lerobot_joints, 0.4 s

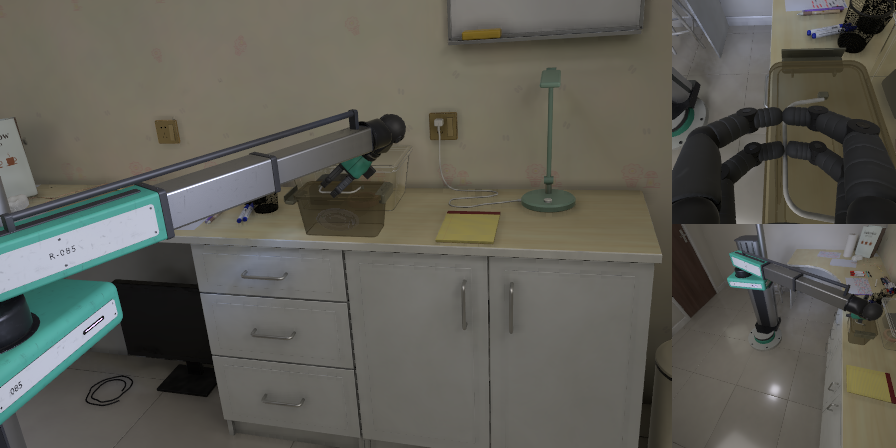R joints -62 246 280 45 -111 -20, 339 887 139, -75 0 -66, -1 100 0, 0, tips 18 -8 131, 18 6 131, -18 9 131, -18 -8 131. Torso joints 721. Camera 924 -694 695, -32 88 -36, 95 30 -10
{"j1.pos": -62.0, "j2.pos": 246.1, "j3.pos": 280.4, "j4.pos": 45.0, "j5.pos": -110.9, "j6.pos": -19.8, "grip.pos": 0, "thumb_x.pos": 18.4, "thumb_y.pos": -7.7, "thumb_z.pos": 131.0, "index_x.pos": 18.4, "index_y.pos": 6.2, "index_z.pos": 130.8, "middle_x.pos": -18.4, "middle_y.pos": 9.1, "middle_z.pos": 130.8, "ring_x.pos": -18.4, "ring_y.pos": -7.7, "ring_z.pos": 130.7, "t1.pos": 720.9}

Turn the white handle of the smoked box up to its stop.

{"j1.pos": -61.8, "j2.pos": 246.9, "j3.pos": 281.2, "j4.pos": 46.4, "j5.pos": -111.5, "j6.pos": -19.4, "grip.pos": 0, "thumb_x.pos": 18.4, "thumb_y.pos": -5.8, "thumb_z.pos": 128.7, "index_x.pos": 18.4, "index_y.pos": 1.8, "index_z.pos": 128.7, "middle_x.pos": -18.4, "middle_y.pos": 5.1, "middle_z.pos": 128.5, "ring_x.pos": -18.4, "ring_y.pos": -3.7, "ring_z.pos": 128.2, "t1.pos": 720.8}
